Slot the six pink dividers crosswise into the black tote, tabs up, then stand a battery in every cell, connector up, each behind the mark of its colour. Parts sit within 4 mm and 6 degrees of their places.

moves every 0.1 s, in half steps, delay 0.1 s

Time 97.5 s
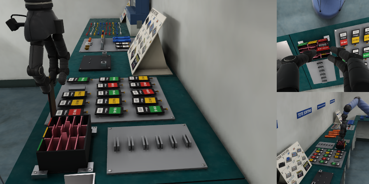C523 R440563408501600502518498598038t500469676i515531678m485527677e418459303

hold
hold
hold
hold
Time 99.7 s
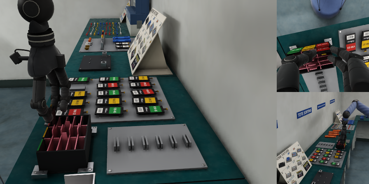C523 R439583408501600504518496598037t500469676i515532678m485527677e423469303

Rt500498500i500501500m500502500
Rt500497500i500503500m500503500
Rt500497500i500504500m500505500
hold
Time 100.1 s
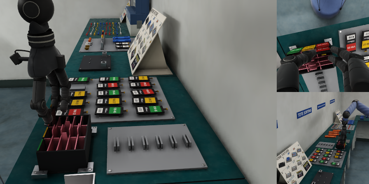C523 R439584408501600504518496598043t500466676i515535678m485530677e423469303

Rt500498500i500500499m500504500
Rm500503500
R499494502t500499500i500499500m500503501
R499490502t500499500
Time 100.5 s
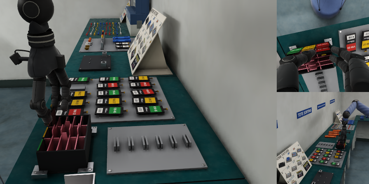C523 R439583408501600504518496598047t500464676i515535678m485534678e423469303

R497480501
R497468501
R497456501e483482494
R497448503
